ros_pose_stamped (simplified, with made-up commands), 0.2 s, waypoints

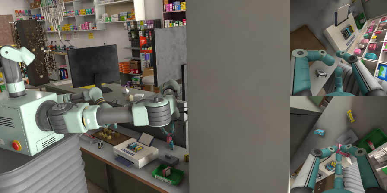R 456 -489 143, 5 6 -100, -100 1 -5, 10, tips 0 -11 146, 12 7 146, -12 7 147. L 462 -147 130, -23 -67 -70, -23 -67 71, 10, tips 0 0 146, 16 -9 108, -17 -10 108. Base. Camera -584 -924 699, 84 45 -30, 45 -89 -7
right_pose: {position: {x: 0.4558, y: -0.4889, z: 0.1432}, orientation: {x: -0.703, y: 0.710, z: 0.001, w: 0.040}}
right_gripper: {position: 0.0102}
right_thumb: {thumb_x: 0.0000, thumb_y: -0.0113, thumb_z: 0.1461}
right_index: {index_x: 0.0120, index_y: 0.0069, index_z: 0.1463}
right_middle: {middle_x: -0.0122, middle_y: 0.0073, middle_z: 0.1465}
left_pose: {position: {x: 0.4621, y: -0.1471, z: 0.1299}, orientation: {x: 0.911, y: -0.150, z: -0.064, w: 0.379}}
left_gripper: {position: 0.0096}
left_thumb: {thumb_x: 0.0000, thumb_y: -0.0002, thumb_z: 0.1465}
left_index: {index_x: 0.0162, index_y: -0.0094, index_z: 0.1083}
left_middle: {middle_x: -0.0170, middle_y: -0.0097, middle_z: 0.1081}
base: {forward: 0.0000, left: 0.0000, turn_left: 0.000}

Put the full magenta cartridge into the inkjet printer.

right_pose: {position: {x: 0.4184, y: -0.3373, z: 0.1383}, orientation: {x: -0.596, y: 0.799, z: -0.007, w: 0.086}}
right_gripper: {position: 0.0000}
right_thumb: {thumb_x: 0.0000, thumb_y: -0.0010, thumb_z: 0.1406}
right_index: {index_x: -0.0008, index_y: -0.0002, index_z: 0.1392}
right_middle: {middle_x: 0.0016, middle_y: -0.0009, middle_z: 0.1386}
left_pose: {position: {x: 0.4618, y: -0.1469, z: 0.1299}, orientation: {x: 0.912, y: -0.151, z: -0.060, w: 0.377}}
left_gripper: {position: 0.0098}
left_thumb: {thumb_x: 0.0000, thumb_y: 0.0003, thumb_z: 0.1469}
left_index: {index_x: 0.0160, index_y: -0.0093, index_z: 0.1084}
left_middle: {middle_x: -0.0159, middle_y: -0.0093, middle_z: 0.1082}
base: {forward: -0.0007, left: 0.0000, turn_left: 0.000}
